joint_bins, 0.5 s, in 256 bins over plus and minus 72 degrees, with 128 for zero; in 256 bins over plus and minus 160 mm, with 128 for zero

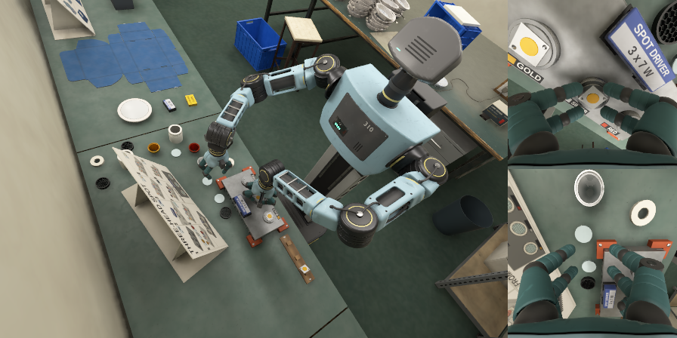R joints 54 32 -55 85 -122 99 41, 525 -179 102, 1 1 -100, -100 -1 -1, 46, tips 19 -31 131, 19 31 131, -19 31 131, -19 -31 131. L joints 84 10 -111 91 -98 68 39, 404 -21 40, 1 0 -100, 71 -71 1, 23, tips 19 20 109, 19 -19 109, -19 -19 109, -19 19 109. Torso joints 730. Base. Camera 783 243 944, -40 -36 -84, -85 49 19

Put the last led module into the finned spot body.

128 128 128 128 128 128 128 105 128 128 128 128 128 128 128 128 128 128 128 128 131 131 129 133 130 131 131 68 128 128 128 128 128 128 128 128 128 128 128 128 128 128 128 128
